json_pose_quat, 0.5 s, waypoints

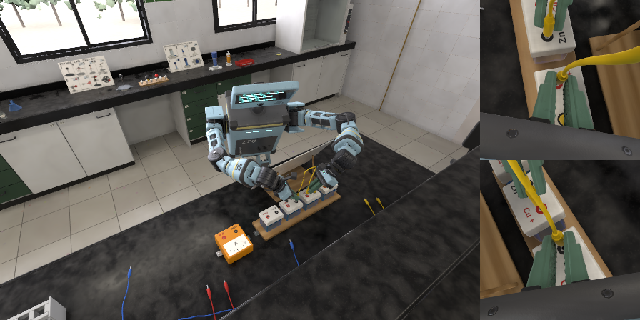R 638 76 129, -4 70 -72, 100 6 1, 10. L 612 153 135, 0 -62 -79, -100 -1 1, 10. Base. Camera 1342 -261 956, -77 9 -63, 15 99 -3
{"right": {"position": [0.638, 0.076, 0.129], "rotation": [0.272, -0.633, -0.676, -0.262], "gripper": 0.010}, "left": {"position": [0.612, 0.153, 0.135], "rotation": [0.234, 0.673, -0.664, 0.229], "gripper": 0.010}, "base": [0.000, 0.000, 0.000]}

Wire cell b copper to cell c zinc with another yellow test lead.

{"right": {"position": [0.638, 0.075, 0.123], "gripper": 0.000}, "left": {"position": [0.612, 0.153, 0.128], "gripper": 0.001}}
